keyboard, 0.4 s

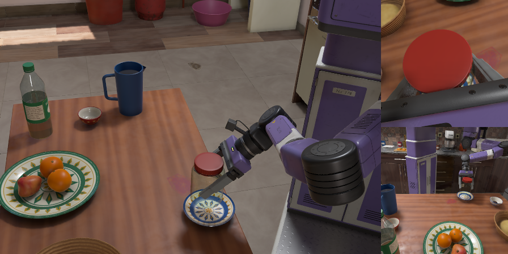R 58 849 941, -72 69 -10, -14 -1 99, 89. Camera 964, 2 58 82, 100 -3 0

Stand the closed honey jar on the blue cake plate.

> d9 f10 s9 q1 x10
